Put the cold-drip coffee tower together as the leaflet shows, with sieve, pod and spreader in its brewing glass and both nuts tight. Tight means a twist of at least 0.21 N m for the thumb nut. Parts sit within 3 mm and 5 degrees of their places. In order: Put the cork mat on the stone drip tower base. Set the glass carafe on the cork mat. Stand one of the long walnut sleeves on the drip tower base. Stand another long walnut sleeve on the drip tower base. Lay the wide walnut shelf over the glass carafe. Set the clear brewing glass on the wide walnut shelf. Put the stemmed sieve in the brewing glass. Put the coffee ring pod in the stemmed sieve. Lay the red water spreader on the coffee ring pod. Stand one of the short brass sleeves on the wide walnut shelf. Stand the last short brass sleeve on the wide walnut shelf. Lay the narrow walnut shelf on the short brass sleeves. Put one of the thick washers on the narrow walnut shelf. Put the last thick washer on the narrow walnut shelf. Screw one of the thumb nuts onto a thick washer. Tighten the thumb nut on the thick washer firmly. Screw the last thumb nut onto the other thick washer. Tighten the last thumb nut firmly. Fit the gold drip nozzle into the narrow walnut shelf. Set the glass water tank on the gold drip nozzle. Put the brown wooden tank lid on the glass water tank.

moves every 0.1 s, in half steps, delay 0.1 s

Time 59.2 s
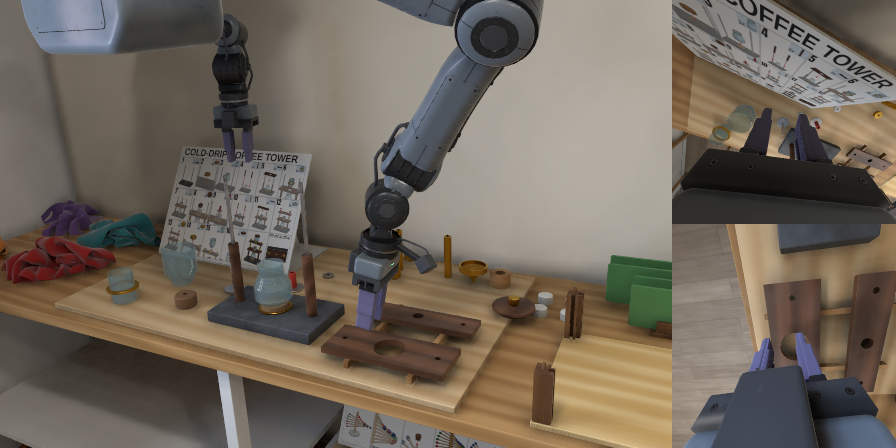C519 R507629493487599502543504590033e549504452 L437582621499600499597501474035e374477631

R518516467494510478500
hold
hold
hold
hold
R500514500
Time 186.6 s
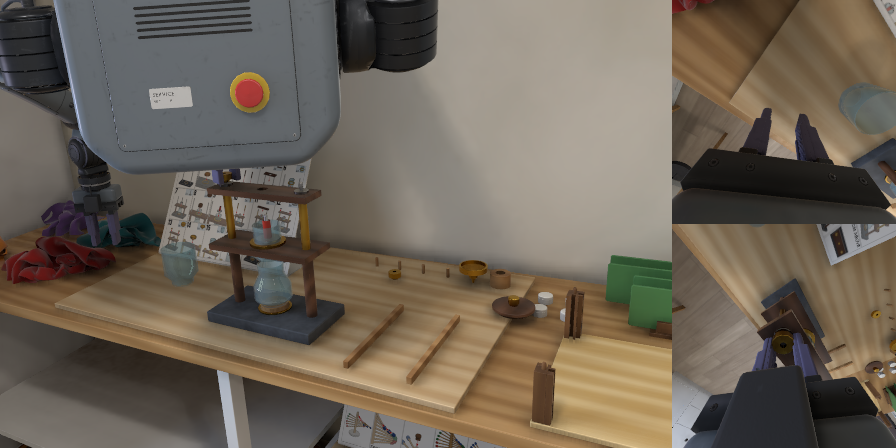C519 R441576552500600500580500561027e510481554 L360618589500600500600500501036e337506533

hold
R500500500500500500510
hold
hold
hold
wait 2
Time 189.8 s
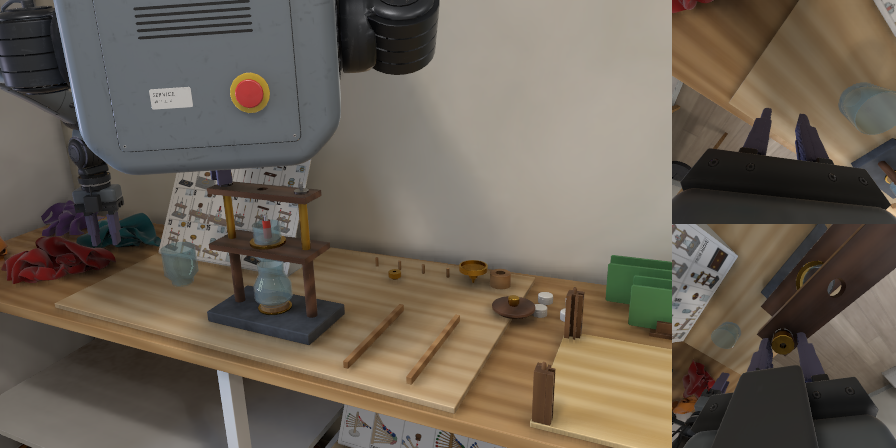C519 R438576552500600500543500410037e497459540 L360618589500600499600500501036e337506533

R506500494500388500500e504498500
R507500496500392500485e500494496
R503500498500428500500e496492493
R502500499500472500500
hold
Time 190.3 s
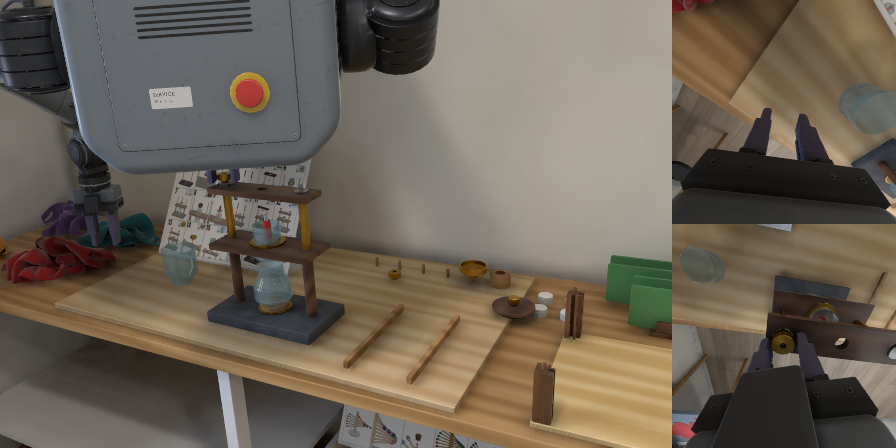C519 R439576551500600500599500484037e498457540 L360618589500600500600500501036e337506533

hold
hold
R500500500500504500500
R498500501500538500493
R495500503500582500500
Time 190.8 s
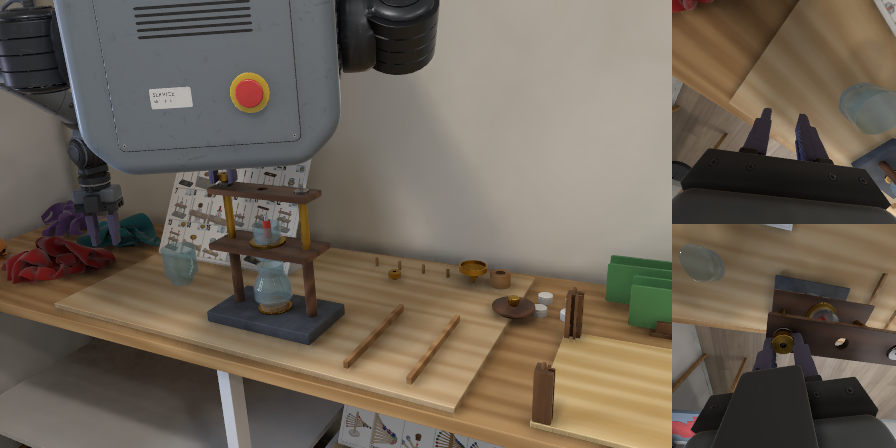C519 R439576551500600500599500483027e498457540 L360618589500600499600500501036e337506533

R493500504500606500504
R494500506500610500500
R497500506500610500500
R498500508500610500500
R500500507500610500500e512526516
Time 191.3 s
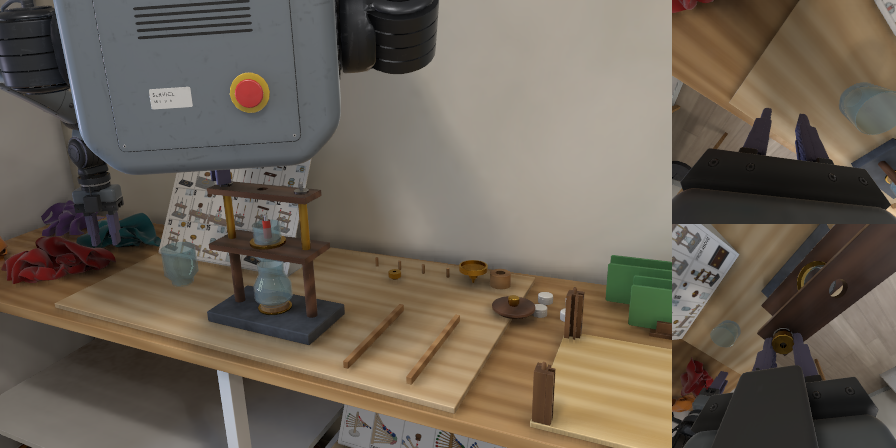C519 R438576552500600500545500411027e501465546 L360618589499600499600501501036e337506533

R500500507500610500500
R502500508500610500500
R504500507498610501500
R506500506498612501500
R505500504500610500500e514526513
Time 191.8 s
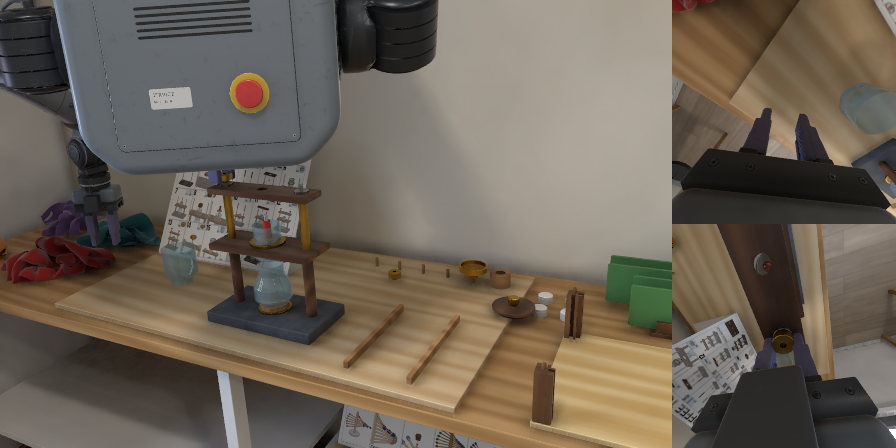C519 R438576554500600500436500423027e505474550 L360618589499600499600501501036e337506533

R506500503500610500500
R507500500498610501500
R507500500498610501500e513512506
R508500498500610500500e507498500
R507500496500610500500e508504502
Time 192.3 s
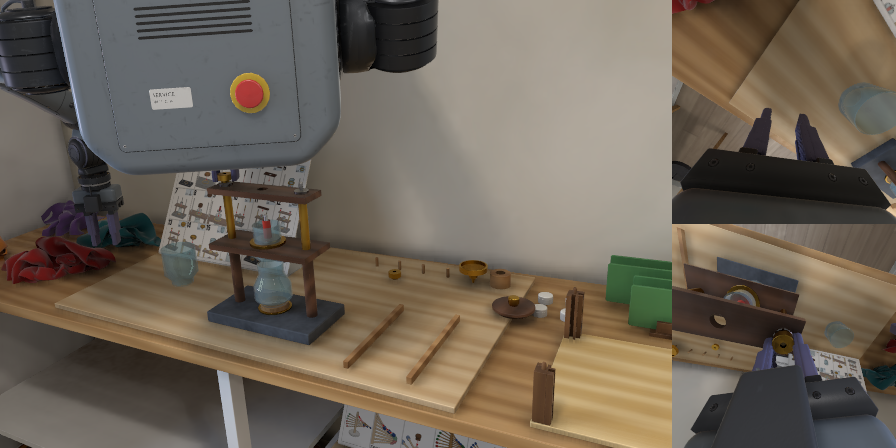C519 R440576555500600500402500518027e509480553 L360618589500600500600500501036e337506533

R506500494500612500500e508502502
R506500494500610500500e504496500
R503500494500610500500e503492498
R502500492500610500500
R500500493500610500500e500498500
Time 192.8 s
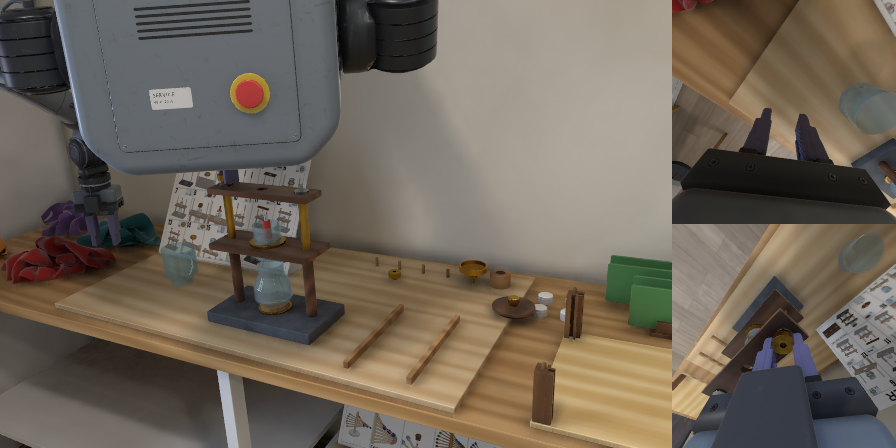C519 R442576554500600500467500594027e510480553 L360618589500600499600500501036e337506533

R498500492500612500500e500496500
R498500492500610500500e497498499
R496500493500610500500e497500499
R494500494500608500500e499510503
R495500496500572500500e503514505
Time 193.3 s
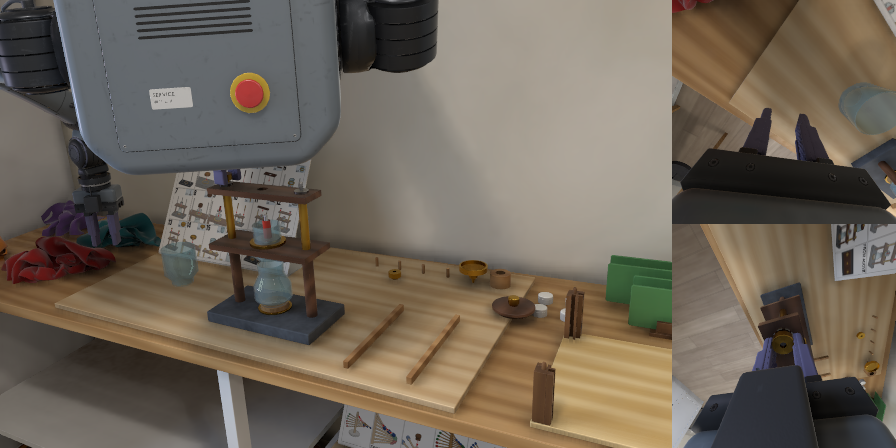C519 R441576552500600500558500582027e510480554 L360618589500600499600500501036e337506533

R497500499500528500500
hold
hold
R500500500500500500510
hold
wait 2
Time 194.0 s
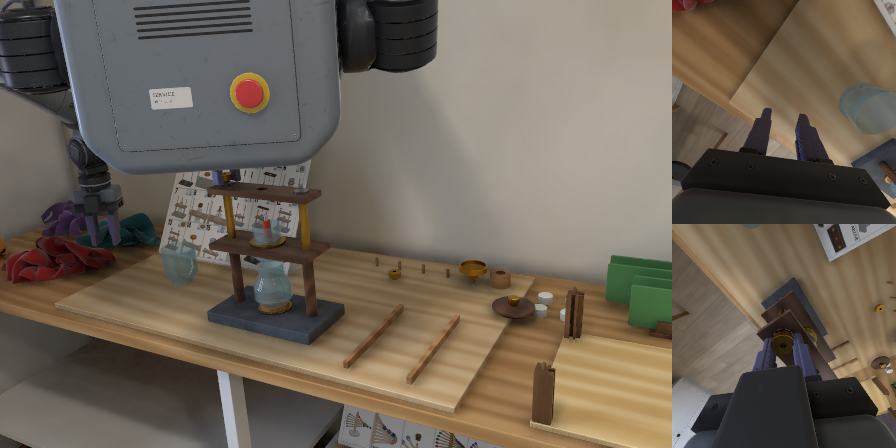C519 R441576551500600500581500558027e510482554 L360618589500600499600500501036e337506533

R500500500500496500500
R501500502500462500500
R503500505500418500500e500476493
R504500507500396500500
R504500507500390500500
